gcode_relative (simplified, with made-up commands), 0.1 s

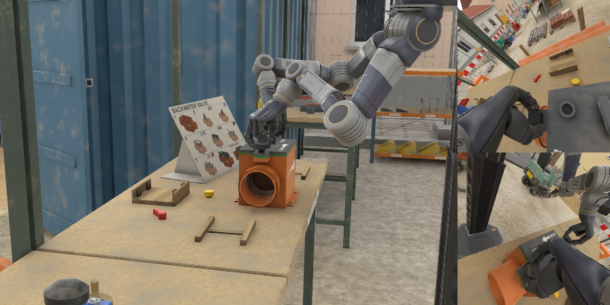R 483 -131 205, 0 0 -100, -49 87 0, 31, tips 15 21 124, 24 65 125, 6 70 126, -10 40 66, -21 39 59. L 494 124 203, 0 0 -100, -87 -49 0, 28, tips 17 -25 124, 24 -66 125, 6 -69 125, -10 -40 64, -21 -39 58. Base. Camera 211 1779 544, 22 -95 -21, -97 -23 0

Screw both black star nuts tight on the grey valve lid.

T1 G91 G1 X-0.5 Y0.0 Z-0.6 A0.0 B0.2 C-8.8 S12.7
T1 M100 (thumb) 1.1 11.0 -5.2
T1 M100 (index) -1.1 -5.9 -2.1
T1 M100 (middle) -0.9 -4.7 -3.0
T2 G91 G1 X0.0 Y0.0 Z0.0 A0.0 B0.0 C-9.1 S12.6
T2 M100 (thumb) -0.8 -1.0 -0.9
T2 M100 (index) -0.5 1.2 -0.8
T2 M100 (middle) -0.9 1.5 -0.3
